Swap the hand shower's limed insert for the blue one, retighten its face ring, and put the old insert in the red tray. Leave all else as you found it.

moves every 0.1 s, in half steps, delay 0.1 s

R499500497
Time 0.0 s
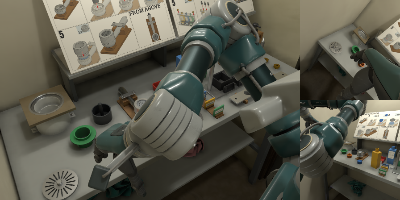C541 R477608323499600500427499569096t515488623i521606624m504606625r487607622l472604602e533563380

hold
Ri501500500r500489501l500498501
Ri502500500m501500500r500458494l502476507
Ri502500500m502500500r502437467l506446496
Rm502500500r503450448l507440468
Rl505462455
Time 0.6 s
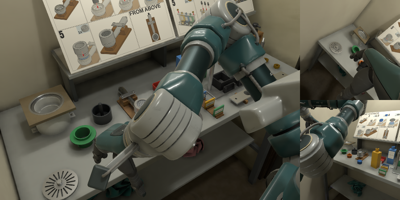C541 R477609323499600500427499569096t515488623i523605624m505606625r488561613l474576609e533563380

Rl501489465
Rl500500486
Rr500501495l500501494
R502496497
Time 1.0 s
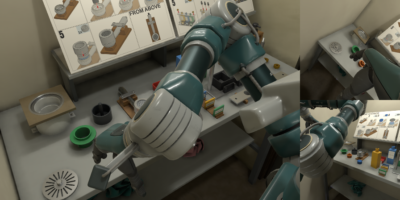C541 R477608323499600500427499569096t515488623i523606624m506606625r490539571l478538563e533563380

R502484497e500486500
R500470496e500470500
R499456497e500458500
R499448497e503454499
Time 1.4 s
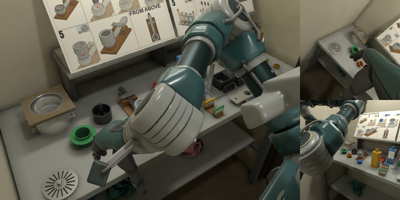C541 R477605323499600500427499569096t515488623i523606624m506606625r490540566l478539560e533560380

R499448497e502456501
R500454496e500458500
R500458496e499460502
R499458497e499458502
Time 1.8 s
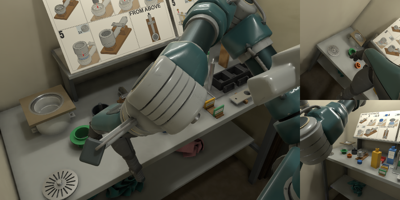C541 R477596323499600500427499569096t515488623i523606624m506606625r490540566l478539560e533551380

R501456498e499456502
R502454497e500454500
R502454497e500456500
R500454496e500456500
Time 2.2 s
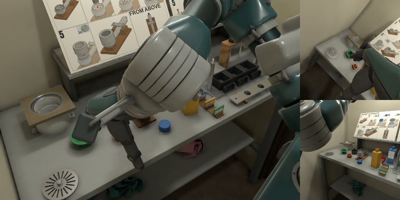C541 R477587323499600500427499569096t515488623i523606624m506606625r490540566l478539560e533542380

R499456497e500456500
R499462497e499458502
R499474497e496466503
hold
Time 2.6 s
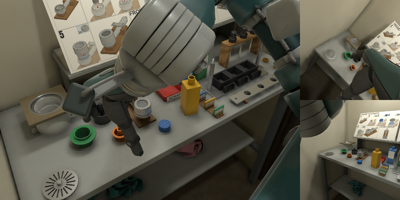C541 R477577323499600500427499569096t515488623i523606624m506606625r490540566l478539560e533533380

hold
hold
hold
hold
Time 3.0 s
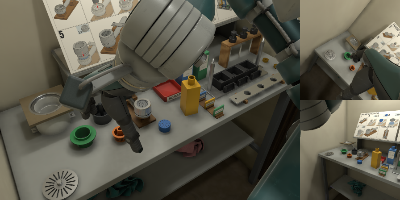C541 R477576323499600500427499569096t515488623i523606624m506606625r490540566l478539560e533531380

R501500498500504500500i500498501
R501514514500520500500t500506501i500492501m500494500e513480493
R502528533500542500500t500511501m500488500e527458481
R507542554501568498500t500508501e534438464
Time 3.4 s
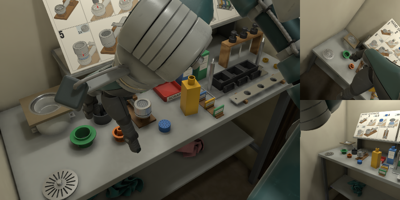C541 R477578325499600500434500575095t515491624i523600626m506603625r490540566l478539560e534529379

R506550567501586498500t500505500i501496500m500495500e516454463
R505550574503596499500t500505501m500499500e494476469
R503550573503598499500t500513501i500493501m500495500r500500497l501501498e484484471
R504544571503600499500t500501500i500499500m500499500r500500499l500501500e480494478
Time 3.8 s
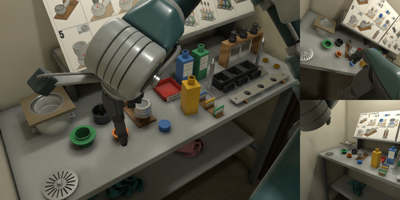C541 R479588339500600500488500599079t515500625i524594626m506595625r490540566l479539560e537521373

R506542567500600500500t500497499r500500501e475510491
R505540565500600500500l500500501
R504538566501600498500r500500501
R505536565501600498500
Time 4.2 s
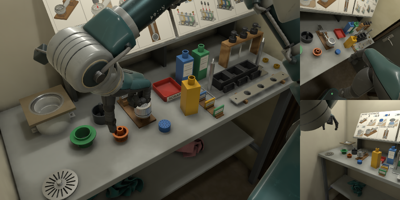C541 R479597354500600500555500584079t515500624i524594626m506594625r490540566l479539560e533522371

R505536565501600498500
R504534562501600498500
R504534562501598498500
R503534564503598499500
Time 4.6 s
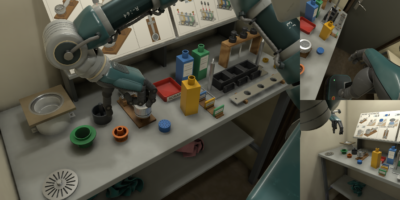C541 R480604367501600500596499528079t515500624i524594626m506594625r490540566l479539560e530530377

R505534565503600499500
R505532565500600500500
R505532565500600500500
R505534565500598500500
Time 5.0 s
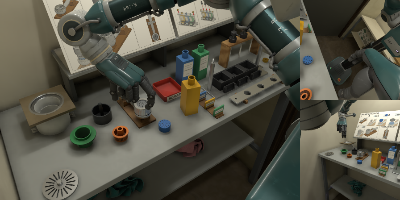C541 R481611381501600500591499459079t515500624i524594626m506594625r490540566l479539560e532539385

R503534564500598500500e545558555
R504536566500598500500e556566559
R505538569501600498500e564564554
R505540569501600498500e569556545
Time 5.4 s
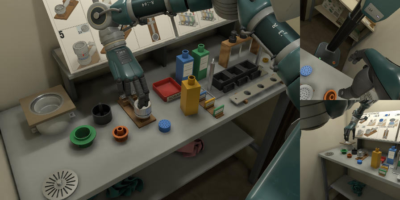C541 R482619395501600499543499410079t515500624i524594626m506594625r490540566l479539560e541549396

R505542569502600501500e574548539
R505550569502600501500e574540532
R506556567502596501500e574544527
R505562553500586500500e563542522
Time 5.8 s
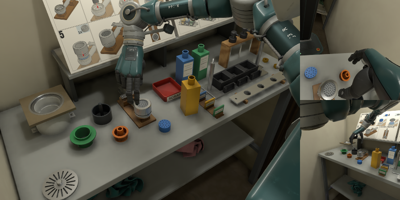C541 R483628410501600499474499403079t515500624i524594626m506594625r490540566l479539560e556559404

R504562539500572500500e551536515
R499554518502546501500e528520507
R498542503502520501500e510520503
R498520495502506501500
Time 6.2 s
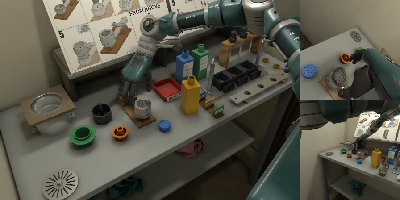C541 R484640418500600498436499423079t515500624i524594626m506594625r490540566l479539560e566565407

R500506496
hold
hold
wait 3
R500498496
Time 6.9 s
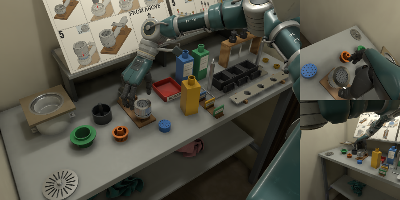C541 R484642418500600499435499424079t515500624i524594626m506594625r490540566l479539560e567566407

R499498493
hold
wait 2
R512510500t500503500m500499500
R522522501t500509501i500497500m500496500r500500499l500500499
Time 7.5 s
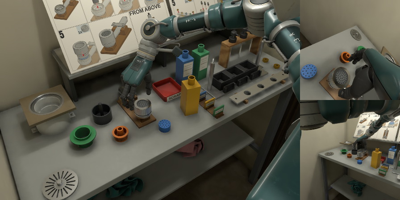C541 R484642417500600499435499424079t515500624i524594626m506594625r490540566l479539560e567566407

R521534500t500502500i500499500m500498500r500500499l500499500
R508532498i500498500r499500500
R500520496r500500501
hold
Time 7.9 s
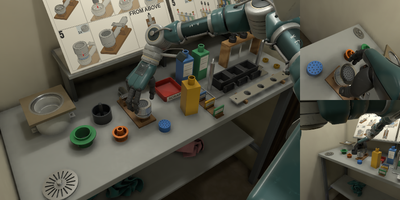C541 R487648418500600499435499424073t515504624i524592626m506591625r490540566l478539560e569569408

hold
R501498498
hold
Rt500507500i500495500m500494500
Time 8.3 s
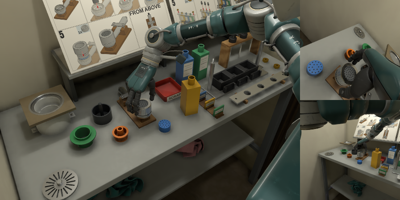C541 R487649417500600499435499424074t515502624i524591626m506592625r490540566l478538560e569570408

Rt500512500i500489500m500489500
Rt500513500i500489500m500488500
Rt500510500i500489500m500489500
Rt500507500i499498500m500497499r500500499l501501499
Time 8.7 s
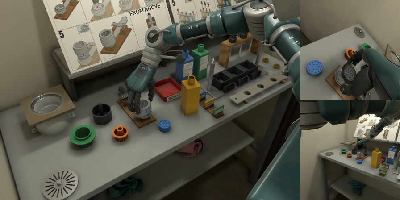C541 R487649417500600499435499424056t515512624i524583626m506583626r490540566l478538560e568570408

Rt501521497i499492499m500491497r500500497l501501498
Rt503535492i498486498m500485496l501500497
Rt503534491i499484498m500483496r500500497l501500497
R499498497502494501500t503536490i498479497m500479495r500500497
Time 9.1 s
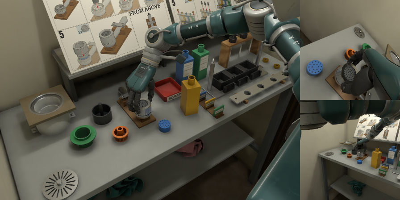C541 R487649418500600499435499424053t515515624i524582626m506583625r490540564l479539558e568570408

R499498497502482501500r500500497l500500497
R499498497500466500500r500500497
R502498497500450500500r500500497l500500498
R502498497500430500500t497536489r500501497l500501498
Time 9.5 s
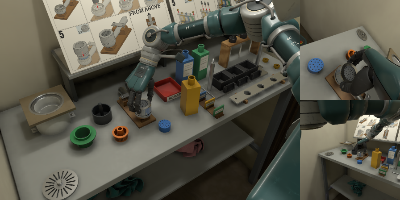C541 R486649418500600499444499417052t520515625i523582626m505582625r491540561l479539554e565571408

R503498495502406501500
R503500495500390500500t494536489r499501498l500501498
R502500497500384500500
R500500496500384500500t500536490i499482497r499501499l500501499e399512455
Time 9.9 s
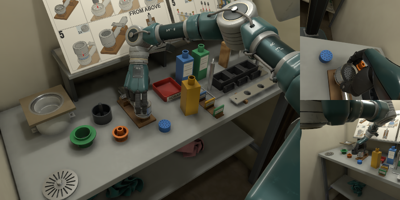C541 R487649418500600499501499400052t515515624i524581626m506582625r490541558l479540552e549575404

R500500496502384501500t502535491i499484497m500482495
R501500494502384501500t503533492i499486498m500483496r500502499l500501499
R502500492502384501500t503532493i498487498m500484496
R504500493501384498500t503530493i498488498m500486497
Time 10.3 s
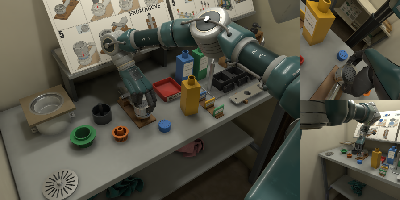C541 R486649418500600499565500424052t513514624i525579625m506581625r490542557l478541551e534575398

R504500493501384498500i498489498e494458490
R504500493502384501500t501530494m500488498e505452498
R506500494502384501500t501533492m500487497
R507500495500384500500t500537491i498487498m500486497e540466515
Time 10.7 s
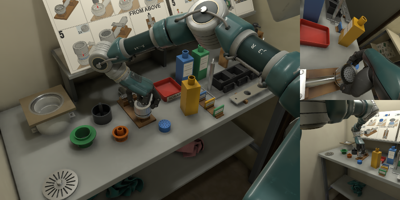C541 R486648418500600500600500505053t516512624i524579625m506580625r490543556l478542551e532566396

R507500495500384500500t500538490e558488528
R508500493499384502500t499537491i498486498e576500536
R507500495499384502500e583506535
R507500495499384502500e596504533
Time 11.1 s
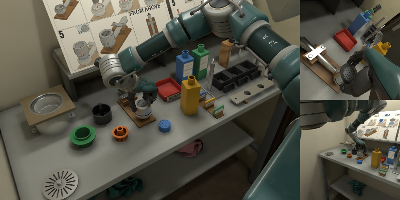C541 R486648418500600501566499575052t517512624i524579625m507579625r490543556l478542551e543562401

R507500495499384502500e603510530
R507500495499384502500e613516527
R509498496499386502500t497535491i498486498e619524521
R509498496498386503500
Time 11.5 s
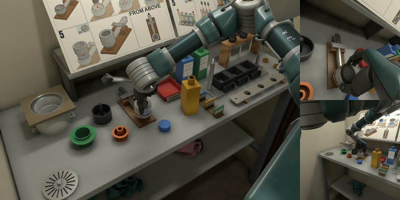C541 R485648418500600501491499600052t517513625i524580625m507580625r490543556l478542551e562563406

R508498498498384503500
R508498498498394503500
R507498499498412503500e561518497
R505496498499440502500t496533492i498482498m499482496e539526499
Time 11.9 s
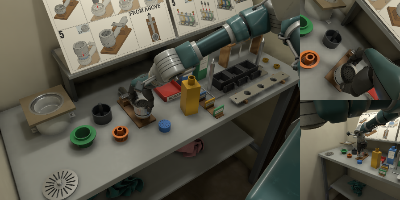C541 R486648417500600501423500564052t518515624i525582625m507582625r490543556l478542551e582566408

R504496500499470502500
hold
hold
hold
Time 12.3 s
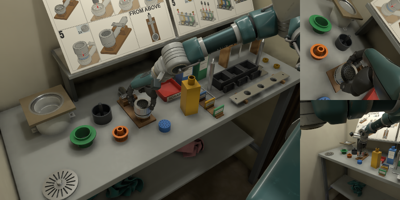C541 R486648417499600501409499541052t517515625i525582626m506582626r490543556l478542551e586569408

R501498498500500500500
hold
R501498498
hold
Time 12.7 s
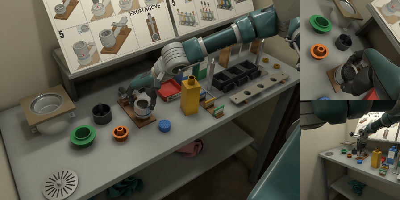C541 R486648417500600501409499540052t516515625i525581626m506582626r490543556l478542551e586569408

R503498499t498520496i498490499m500489498
R504498500497504501500t500503500i500498500m500498500
R506496501497508501500t500499500i500501500m500501500
R506496501497512501500t500499500i500501500m500501500
R504498500500522500500t499499500i499501500m500502500
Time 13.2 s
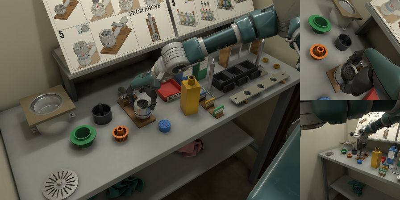C541 R486648417499600500409499542055t516513625i526583626m507584626r490543556l478542551e586569408

R502498497500540500500t499498500i499501500m500502500
R499500493500562500500t500491500i499506500m500506500r500499502l500499502
R499500493498588499500t500493500i499506500m500504500r500499504l500499503
R497500494501606498500t500496500i499504500m500501500r500497505l501498506
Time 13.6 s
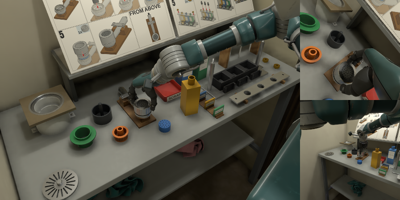C541 R487648418499600500424499565062t516510625i525587626m507587626r490543556l478541551e585570408

R496498495501616498500t499500500i499499500m500498500r500499506l500499504e402500500
R497500496501616498500i499496500l500500502
R499498497501616498500t500501500r500501503l500500502
R500500496499616497500r500500502
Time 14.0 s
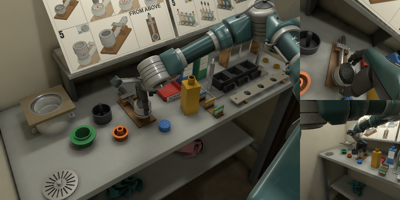C541 R486648418499600500490499599068t515506625i524589626m507587626r490541563l478540556e567571408

R498500495499616497500
R498500495499616497500r500499501l501500502e409518474
R498500495499616497500
R497498496499616497500r500500501
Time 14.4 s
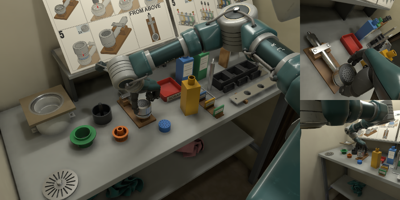C541 R486648418500600501565500576066t515506625i523587626m507587626r490540565l478540558e549576404

R497500496499616497500
R497500496501616498500l500499500
R497500496501616498500e452484475
R499498497500614500500e462472481
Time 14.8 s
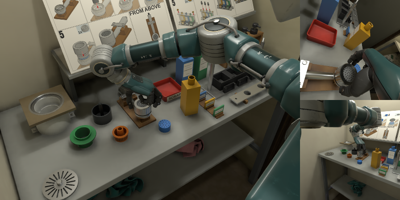C541 R486648417501600500600499504066t515506625i523587626m507587626r490540566l479539559e538582400

R497492501502614501500
R501498498500614500500
R503500499500616500500
R501498498500616500500
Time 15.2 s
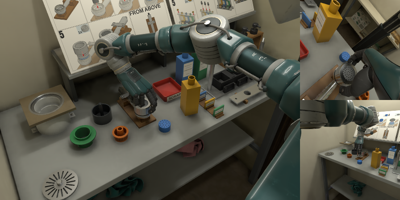C541 R486648417501600500572499431066t515506625i523587626m507587626r490540566l479539559e535580398

R502498497500614500500
R502498497500614500500
R502498497500616500500
R500498496500610500500
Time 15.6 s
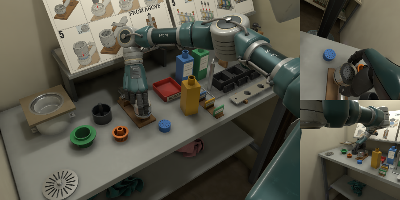C541 R486649417501600499510499401066t515506625i523587626m507587626r490540566l479539559e550582405

R500498496500592500500
R500498496501566503500
R500498496501536503500
R500498496
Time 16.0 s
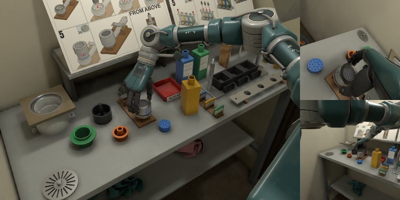C541 R486649417501600499440499420066t515506625i523587626m507587626r490540566l479539559e570580408

hold
hold
hold
hold
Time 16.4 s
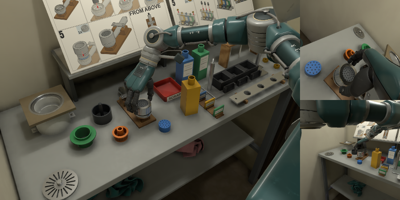C541 R486648417500600499435499424066t515506625i523587626m507587626r490540566l479539559e572580409

hold
R501500498
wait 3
Rt500503500i500497500m500495500
R500498496500498500500t500508500i500492500
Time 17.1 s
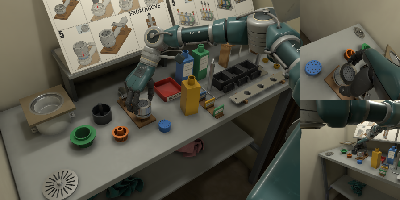C541 R486649417500600499436499424066t515507625i523587626m507587626r490540566l479539559e572580409

R500498496500496500500t500509500i500496500m500495500
R500498496500492500500t500503500i500496500m500494500
R499498497502472501500t500504500m500496499
R499498497502446501500t501519497i499490498m500490497r500500497l500501498
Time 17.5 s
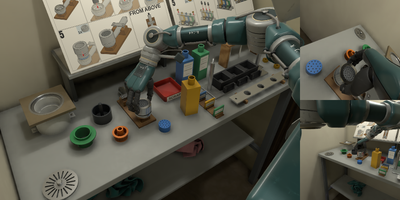C541 R486649417500600499439499421056t516511625i523582626m506581626r490540566l479539559e571580409

R499500497502418501500t502533492i499483497m499484495l501500497
R499498497500396500500t502536491i499482497m499483495r500500497l501501497
R499498497500386500500t501538490i499479497m500480495r500500497l501501498
R500498496502384501500t501534491i498480497m500481495r500500497l501501498
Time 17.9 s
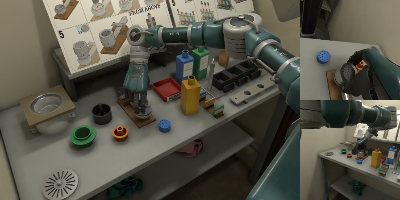C541 R486649417500600499495499400052t517513624i524581625m505580625r490540563l479540556e556582406

R502498497502382501500t500530493i498482498m500483496r500500497l500500498
R502498497503382499500t499525495i498485498m500486497r500500497l500500498
R501498498503382499500t499521497i499488499m501489498l500500498
R501498498503382499500t498517498i499490499m501490498r500501497l500501498e464470482
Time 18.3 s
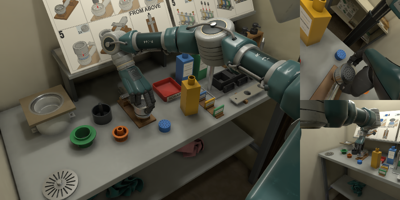C541 R486648417500600499569499428053t516513624i524581625m506580625r490540559l479540554e537582399

R501498498502382501500t498514498i499491499m500491498l500501498
R501500498502382501500t499514498m500492498
R502500497502382501500t500518498i499490499m500490498r499501499l500501499
R502498497502382501500t501525496i499487499m500488498
